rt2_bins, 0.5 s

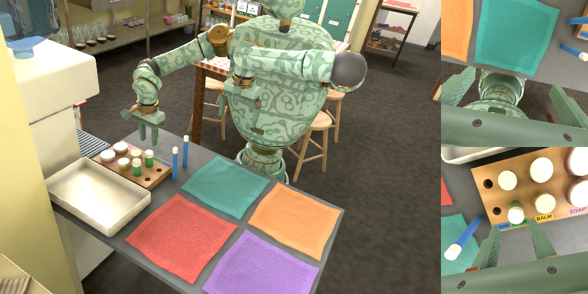R 489 -277 149, 0 0 -100, -2 -100 0, 41. L 348 -14 277, 0 0 -100, 0 -100 0, 110. Base. Camera 1213 346 816, -74 -35 -58, -49 86 11

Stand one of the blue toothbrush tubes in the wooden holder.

0 121 182 147 128 128 128 160 128 128 128 128 128 128 0 128 128 128
